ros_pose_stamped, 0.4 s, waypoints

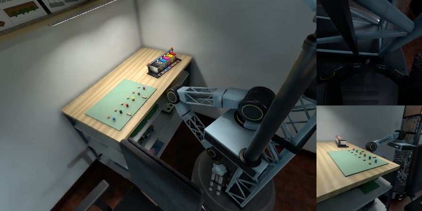R -2 119 337, -56 7 -83, 0 100 9, 27, tips 0 -26 158, 30 121 160, 0 24 160, -30 125 157. Base. Camera -128 684 1606, 60 -38 -70, -61 -79 -9
pose: {position: {x: -0.0016, y: 0.1190, z: 0.3375}, orientation: {x: 0.015, y: -0.955, z: -0.044, w: 0.292}}
gripper: {position: 0.0266}
thumb: {thumb_x: 0.0000, thumb_y: -0.0263, thumb_z: 0.1579}
index: {index_x: 0.0303, index_y: 0.1210, index_z: 0.1604}
middle: {middle_x: 0.0000, middle_y: 0.0236, middle_z: 0.1600}
ring: {ring_x: -0.0303, ring_y: 0.1248, ring_z: 0.1570}
base: {forward: 0.0000, left: 0.0000, turn_left: 0.000}

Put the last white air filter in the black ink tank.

pose: {position: {x: -0.0215, y: 0.1210, z: 0.3141}, orientation: {x: 0.017, y: -0.955, z: -0.051, w: 0.292}}
gripper: {position: 0.0268}
thumb: {thumb_x: 0.0000, thumb_y: -0.0265, thumb_z: 0.1587}
index: {index_x: 0.0303, index_y: 0.1239, index_z: 0.1577}
middle: {middle_x: 0.0000, middle_y: 0.0241, middle_z: 0.1599}
ring: {ring_x: -0.0303, ring_y: 0.1250, ring_z: 0.1569}
base: {forward: -0.0002, left: 0.0000, turn_left: 0.000}
